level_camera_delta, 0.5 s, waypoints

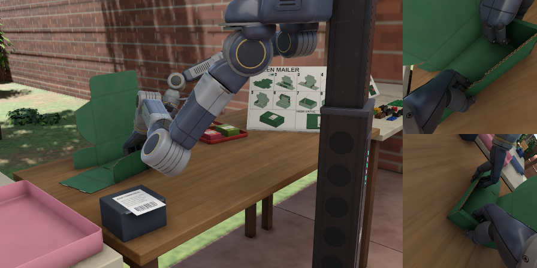R -142 444 1397, 3 99 16, -54 15 -83, 4, tips 15 40 124, 21 59 124, 4 58 123, -12 58 119, -27 63 109. L -198 458 1218, 20 97 -10, 74 -22 -64, 0, tips 18 -38 123, 24 -51 124, 5 -51 123, -12 -49 120, -27 -53 110. Base. Camera 1255, -1 28 96, 100 3 0

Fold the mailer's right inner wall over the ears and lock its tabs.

R501501502500500500496t500528486i500491496m500493497r500497499l500500500 L502502501500500500500t502471486i496513493m499504497r500501500l500500500 B517487436
